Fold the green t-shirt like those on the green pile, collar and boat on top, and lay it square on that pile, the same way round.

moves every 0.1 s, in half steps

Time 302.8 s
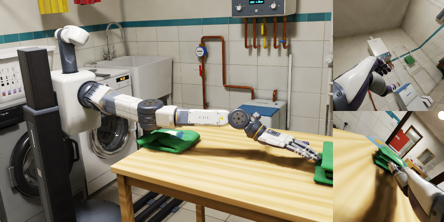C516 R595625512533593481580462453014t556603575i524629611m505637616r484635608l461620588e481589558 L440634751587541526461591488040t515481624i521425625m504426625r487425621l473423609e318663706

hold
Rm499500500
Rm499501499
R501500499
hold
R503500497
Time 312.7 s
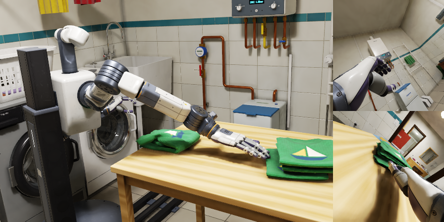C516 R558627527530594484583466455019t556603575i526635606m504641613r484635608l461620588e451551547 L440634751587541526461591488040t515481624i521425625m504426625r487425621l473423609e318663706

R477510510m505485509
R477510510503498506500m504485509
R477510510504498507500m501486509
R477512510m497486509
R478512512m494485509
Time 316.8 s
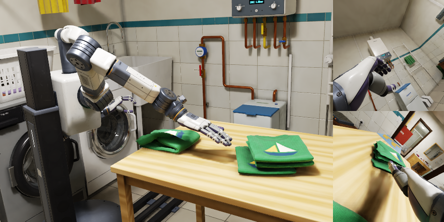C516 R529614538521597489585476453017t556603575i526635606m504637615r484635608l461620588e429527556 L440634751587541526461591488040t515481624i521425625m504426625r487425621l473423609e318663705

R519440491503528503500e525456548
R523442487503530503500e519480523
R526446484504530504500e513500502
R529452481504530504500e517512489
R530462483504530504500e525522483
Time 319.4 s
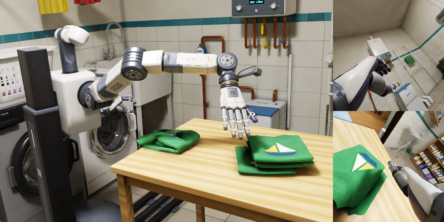C516 R554596525500600501503501400018t557603575i526635607m504637615r484635608l461620588e470543563 L440634751587541526461591488040t515481624i521425625m504426625r487425621l473423609e318663706

Rt521453530i496482513m500485507r501493505l502497504
Rt499426542i496479513m500478508r502481511l505492508
Rt456412538m500478506r502478511l507490509
Rt446431520i498487506m500485503l508489509
Rt460460503r501491503
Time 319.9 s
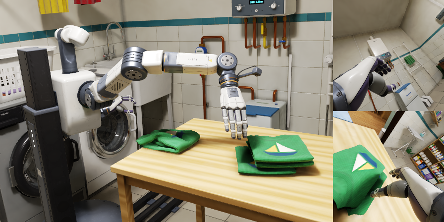C516 R554596525500600501503501400090t537505626i522611622m505609625r487612621l469610598e470543563 L440634751587541526461591488040t515481624i521425625m504426625r487425621l473423609e318663706

Rt483482497i499495502r501494501l503495504
Rt492493498
R503502500t493497499
R504506499499504501500
R509512498499506501500
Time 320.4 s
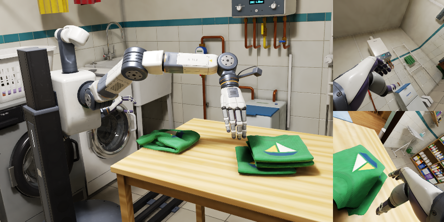C516 R554596525500600500502500400096t516488623i521603625m505607625r488606622l472605602e471543563 L440634751587541526461591488040t515481624i521425625m504426625r487425621l473423609e318663706

R510518496500508500500
R512524495500510500500
R510528493500514500500
R512530495500516500500
R509532498500516500500
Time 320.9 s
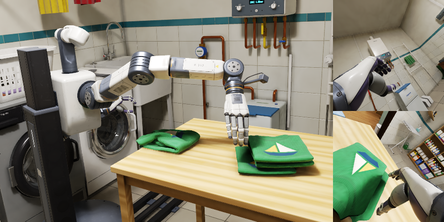C516 R557602524500600500492500400096t515487623i521603625m505607625r488606622l472605602e477548565 L440634751587541526461591488040t515481624i521425625m504426625r487425621l473423609e318663706

R506534497497512500500
R501534499
R500532500500504500500
R500526500
R500520500e503504503
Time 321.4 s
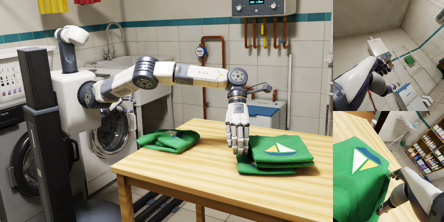C516 R557610524500600500485500401096t515487623i521603625m505607625r488606622l472605602e480552566 L440634751587541526461591488040t515481624i521425625m504426625r487425621l473423609e318663706

R500514500
R500506500
hold
R500502500
hold
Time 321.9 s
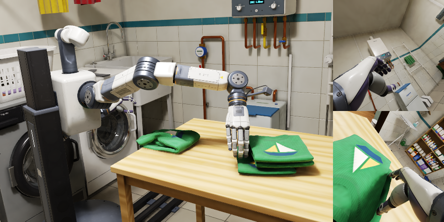C516 R557612524500600500485500401096t515487623i521603625m505607625r488606622l472605602e480552566 L440634751587541526461591488040t515481624i521425625m504426625r487425621l473423609e318663705

hold
hold
R500504500
R500508500
R501510499
R501512499500498500500
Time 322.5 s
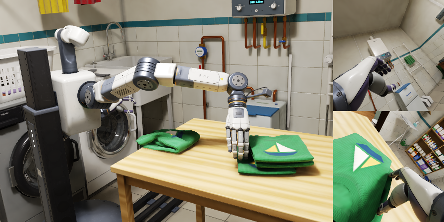C516 R558613523500600500485500401096t515487623i521603625m505607625r488606622l472605602e480553566 L440634751587541526461591488040t515481624i521425625m504426625r487425621l473423609e318663705

R500510500
R500510500
R500510500
R500512500
R500512500
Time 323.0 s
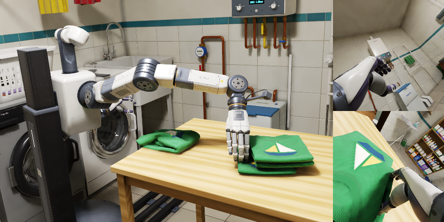C516 R558615524500600499486499401096t515487623i521603625m505607625r488606622l472605602e480554565 L440634751587541526461591488040t515481624i521425625m504426625r487425621l473423609e318663705

R500514500
R501502499m499499500
R501500499m499499501
hold
Rm500499501
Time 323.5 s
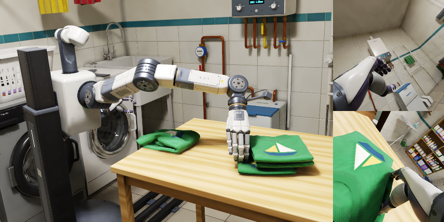C516 R558615523500600499486499401096t515488623i521603625m504607625r488606622l472605602e480554566 L440634751587541526461591488040t515481624i521425625m504426625r487425621l473423609e318663705

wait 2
R500504500
R500506500
R500510500
R500512500
R500514500
hold
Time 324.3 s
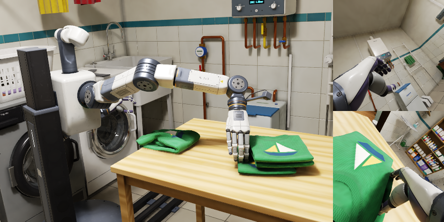C516 R558616524500600498486498401096t515487623i521603625m504607625r488606622l472605602e480554566 L440634751587541526461591488040t515481624i521425625m504426625r487425621l473423609e318663705

R500514500
R500516500m499498500
hold
Rm499497501
Rt500501500
hold
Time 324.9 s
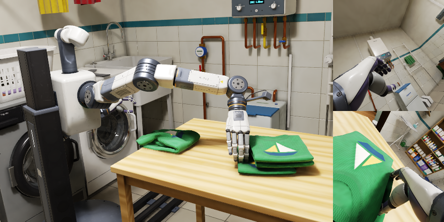C516 R558616524500600498486498401096t515487623i521603625m504607624r488606622l472605602e480554566 L440634751587541526461591488040t515481624i521425625m504426625r487425621l473423609e318663705

hold
Rm499496502
Rt501501501
hold
R499516499m499496502
R496518498504498499500
R493518498504494499500t500502500
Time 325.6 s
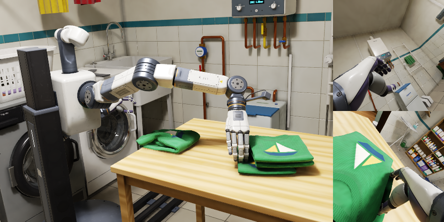C516 R557616524501600497487497401096t516487623i521604625m505607625r488606622l472605602e480554565 L440634751587541526461591488040t515481624i521425625m504426625r487425621l473423609e318663705

R492518497506492500500
R489518497507492502500m498496501
R487518495506490500500
R486518497506490500500t498501500
R486518497504490502500
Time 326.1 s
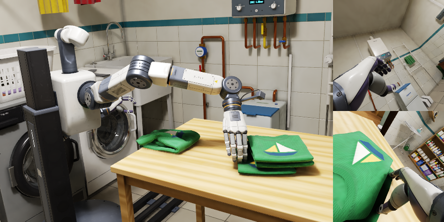C516 R555616523501600498496498400096t515489623i521604625m505605625r488606622l472605602e475551562 L440634751587541526461591488040t515481624i521425625m504426625r487425621l473423609e318663706

R486518497506490503500t499502500
R486518497507490502500t500499500
R486518497506490500500m497499501
R485518498506490500500t500498500
R487518498507490502500m497500501
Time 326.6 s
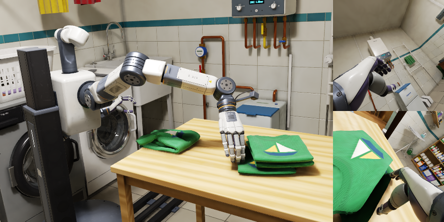C516 R552616523501600497506497400096t515488623i521604625m504605625r488606622l472605602e470547560 L440634751587541526461591488040t515481624i521425625m504426625r487425621l473423609e318663706

R487518498507490502500
R486520497507490502500
R486520497507490502500m497500502
R486518497506490503500
R486520497506490503500
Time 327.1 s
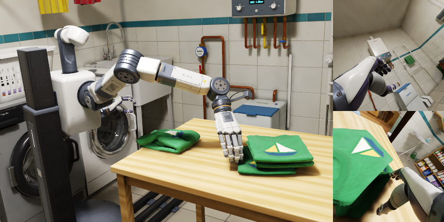C516 R549616523501600498516497401096t515488623i521604625m503606626r488606622l472605602e466544558 L440634751587541526461591488040t515481624i521425625m504426625r487425621l473423609e318663706

R485520495506490503500
R487512495506488500500m501500499
R486514497504488502500m502501498
R486514497504490502500i499502499
R486516497506490503500
